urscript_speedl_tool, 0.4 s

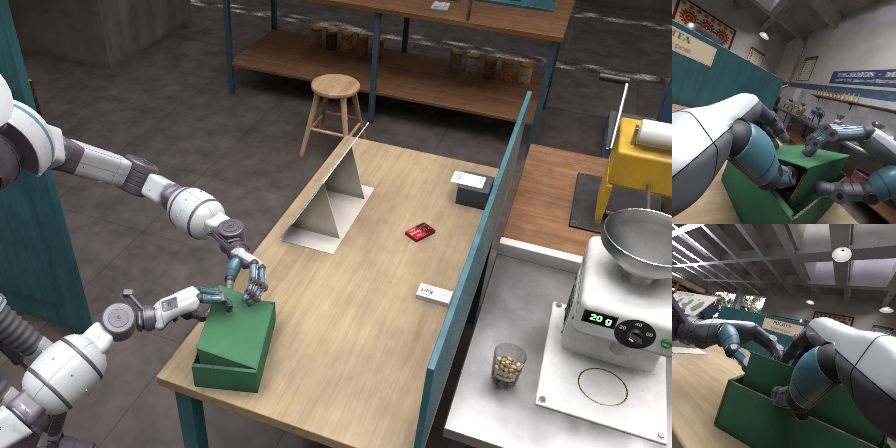R -278 1243 1272, 65 65 38, 70 -72 4, 41, tips 23 31 153, 30 91 155, 6 93 155. L -223 1238 1318, -17 38 -91, -84 44 33, 43, tips 21 -24 154, 30 -89 155, 5 -87 154. Base. Camera 2135, 2 60 80, 100 -3 0

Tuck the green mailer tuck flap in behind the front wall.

speedl(in_tool([0.000, 0.000, 0.000, 0.00, 0.00, 0.00]), a=5) # right
rq_move(160) # right
set_thumb([0.000, 0.000, 0.000]) # right
set_index([0.000, 0.000, 0.000]) # right
set_middle([0.000, 0.000, 0.000]) # right
speedl(in_tool([-0.015, 0.037, -0.093, 0.06, -0.05, 0.15]), a=5) # left
rq_move(170) # left
set_thumb([0.000, 0.000, 0.000]) # left
set_index([0.000, 0.000, 0.000]) # left
set_middle([0.001, -0.004, 0.000]) # left
set_base([0.000, 0.000, 0.000])
